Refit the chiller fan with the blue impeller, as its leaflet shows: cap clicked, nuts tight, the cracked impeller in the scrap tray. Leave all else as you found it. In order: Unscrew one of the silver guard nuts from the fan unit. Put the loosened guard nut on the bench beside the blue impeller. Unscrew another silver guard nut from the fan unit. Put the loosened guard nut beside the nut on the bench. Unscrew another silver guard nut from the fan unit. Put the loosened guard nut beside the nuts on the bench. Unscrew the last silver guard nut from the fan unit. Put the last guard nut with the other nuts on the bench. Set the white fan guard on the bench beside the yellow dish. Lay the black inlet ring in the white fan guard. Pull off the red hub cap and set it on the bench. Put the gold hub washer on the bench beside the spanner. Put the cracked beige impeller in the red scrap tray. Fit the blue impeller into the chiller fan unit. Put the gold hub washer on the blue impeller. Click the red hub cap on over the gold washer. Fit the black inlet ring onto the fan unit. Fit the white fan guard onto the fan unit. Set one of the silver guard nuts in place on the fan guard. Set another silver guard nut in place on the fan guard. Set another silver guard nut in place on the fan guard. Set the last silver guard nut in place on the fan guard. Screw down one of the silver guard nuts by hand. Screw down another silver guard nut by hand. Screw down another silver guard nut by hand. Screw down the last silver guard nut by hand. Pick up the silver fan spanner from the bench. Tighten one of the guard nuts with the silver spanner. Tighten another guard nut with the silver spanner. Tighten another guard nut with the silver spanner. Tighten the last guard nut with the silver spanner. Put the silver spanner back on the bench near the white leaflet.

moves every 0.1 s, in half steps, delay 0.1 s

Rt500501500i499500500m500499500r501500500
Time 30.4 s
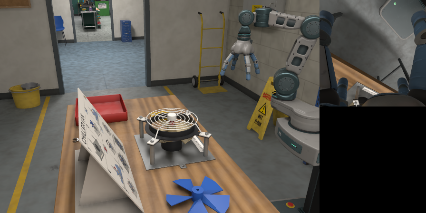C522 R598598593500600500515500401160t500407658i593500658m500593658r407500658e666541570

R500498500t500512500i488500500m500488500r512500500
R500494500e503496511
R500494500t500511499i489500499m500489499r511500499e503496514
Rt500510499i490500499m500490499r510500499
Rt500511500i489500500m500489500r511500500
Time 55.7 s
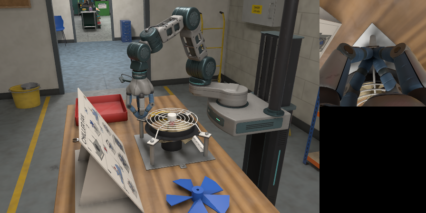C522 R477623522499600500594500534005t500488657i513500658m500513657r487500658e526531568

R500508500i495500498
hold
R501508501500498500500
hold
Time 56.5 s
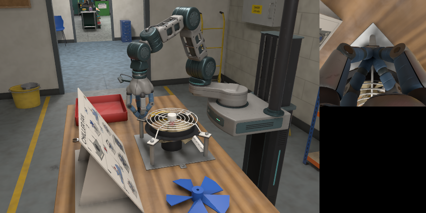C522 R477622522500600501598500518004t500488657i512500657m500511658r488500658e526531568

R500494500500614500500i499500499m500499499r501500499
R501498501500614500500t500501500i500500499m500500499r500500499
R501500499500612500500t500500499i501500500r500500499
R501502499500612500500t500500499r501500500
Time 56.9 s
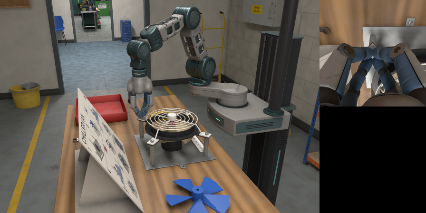C522 R477621522500600500573500432005t500488658i513500657m500512658r487500657e527530568

R499500501500612500500i499500500r501500500
R500500500500614500500
R500500500500614500500
R500500500500612500500
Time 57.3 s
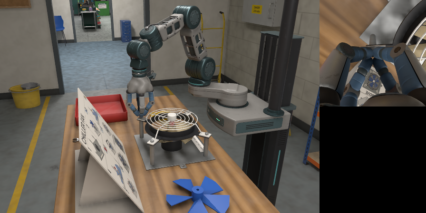C522 R478621522500600500498500400006t500487657i513500658m500512658r487500658e527529567

R499500501500612500500
R500500500500612500500
R500500500501614501500e501502499
R500500500501614501500
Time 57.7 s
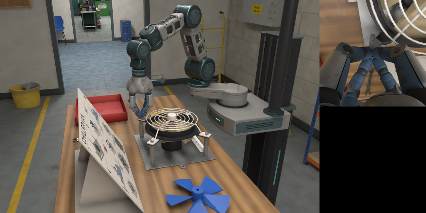C522 R477621522500600501425500434006t500487657i513500658m500512658r487500658e527529566

R500500500500612500500
R500500500499612501500
R500500500500612500500
R500500500500612500500
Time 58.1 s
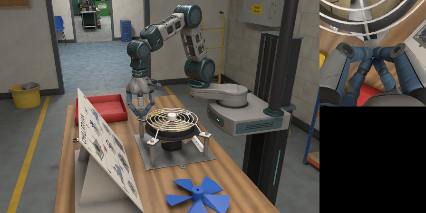C522 R477621522500600501400500501006t500487657i513500658m500512658r487500658e528529566

R500500500500612500500
R500500500499614501500
R500498500499614501500
R500500500500612500500
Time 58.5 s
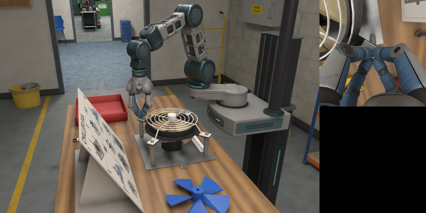C522 R477621522500600500442500581006t500487657i513500658m500512658r487500658e529527564

R500500500501612501500e501498496
R500500500501612501500
R501500501500614500500
R501500499500614500500
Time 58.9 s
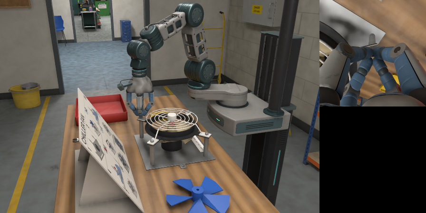C522 R477621522500600500521500598006t500487657i513500658m500512658r487500658e529527562

R500502500500604500500
R500510500500566500500
R500518500500516500500
R500516500501454501500
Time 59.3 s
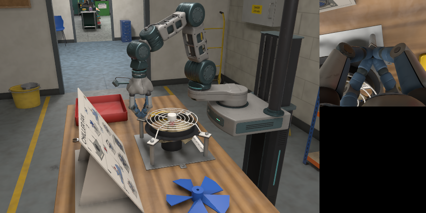C522 R477623522500600500564500577006t500488657i513500658m500513658r487500658e530527560

R500508500500404500500t500501501m500499500
R500508500500382500500
R500508500500376500500
R500508500501376499500
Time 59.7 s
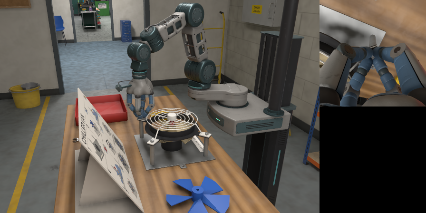C522 R477623522499600500493500600007t500487658i513500658m500514658r487500658e529527562

R500508500501376499500t500501499e489508511
R500508500500376497500m500497499
R499508501500374497500i498500499r502500499
R500508500501374499500
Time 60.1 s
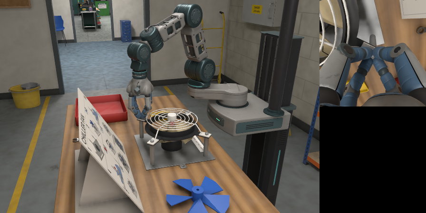C522 R477623522500600500424500565007t500487658i513500658m500513658r487500658e528528564

R500508500500376500500t500502499m500497498
R500508500499376499500m500496498
R500508500500376497500
R500506500501376499500r503500499
